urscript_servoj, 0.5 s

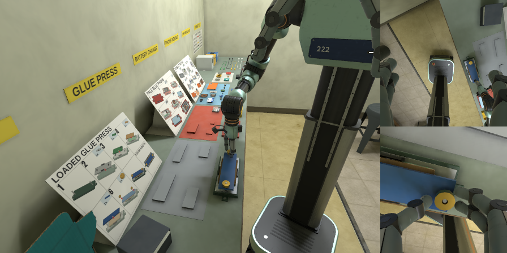R joints -31 25 118 21 -85 150, 257 -322 64, 0 0 -100, -75 -66 0, 32, tips 0 -25 145, 12 24 146, -12 24 146. L joints 105 -23 11 6 -114 115, 622 -15 590, 0 0 -100, 0 -100 0, 126, tips 0 75 145, 12 -74 147, -12 -74 147. Torso joints 870. Base. Camera 953 44 663, -65 -56 -51, -63 78 -5
servoj([-0.5352, 0.4370, 2.0648, 0.3745, -1.4915, 2.6185]) # right
rq_move(191) # right
set_thumb([0.000, -0.025, 0.145]) # right
set_index([0.012, 0.024, 0.146]) # right
set_middle([-0.012, 0.024, 0.146]) # right
servoj([1.8326, -0.4059, 0.1888, 0.1107, -1.9980, 2.0101]) # left
rq_move(0) # left
set_thumb([0.000, 0.075, 0.145]) # left
set_index([0.012, -0.074, 0.147]) # left
set_middle([-0.012, -0.074, 0.147]) # left
set_torso([0.870])
set_base([0.000, 0.000, 0.0000])

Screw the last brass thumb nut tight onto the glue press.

servoj([-0.5410, 0.4315, 2.0695, 0.3673, -1.4941, 1.4939]) # right
rq_move(187) # right
set_middle([-0.012, 0.025, 0.146]) # right
